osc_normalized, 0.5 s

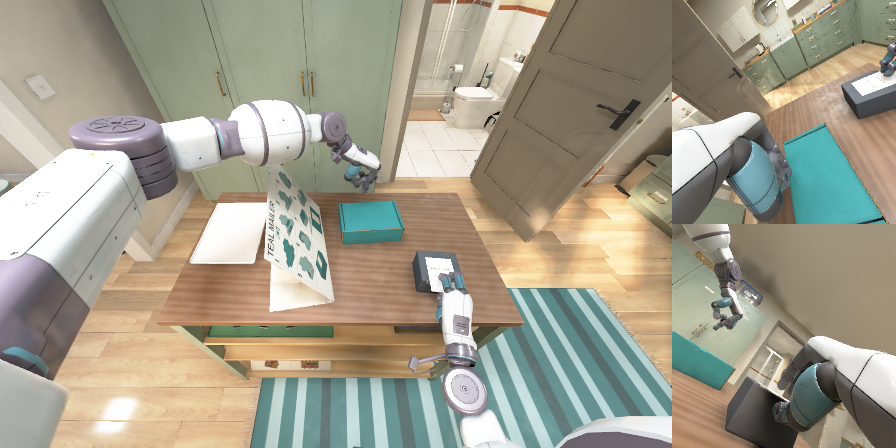R 444 -302 930, 84 -20 -51, 49 -12 86, 20, tips 21 38 153, 30 79 154, 6 79 154. L 768 -93 1019, 1 0 -100, -24 97 -1, 0, tips 30 -54 100, 26 -59 153, 8 -54 93. Base. Head 0 47. Camera 108 0 1547, 68 0 -73, 0 -100 0

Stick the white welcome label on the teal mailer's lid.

[-0.020, 0.004, -0.018, 0.000, 0.000, 0.000, 0.87, 0.001, 0.030, 0.000, 0.000, -0.043, 0.001, 0.000, -0.053, 0.001, 0.000, 0.000, 0.000, 0.000, 0.000, 0.000, 1.00, 0.000, 0.000, 0.000, 0.000, 0.000, 0.000, 0.000, 0.000, 0.000, 0.000, 0.000, 0.000, 0.000, 0.000]
